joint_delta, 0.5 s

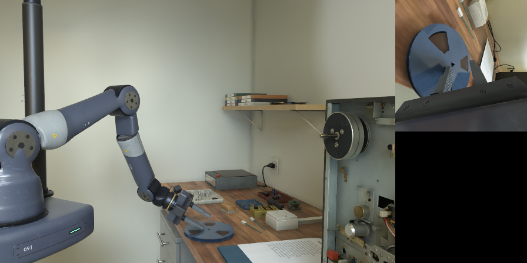R joints -85 77 75 78 -51 62, 275 563 45, 79 37 -49, 47 15 87, 39. Torso joints 541. Camera 806 -439 434, -49 87 -6, 87 49 0

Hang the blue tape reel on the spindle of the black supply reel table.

R472473553506482529501
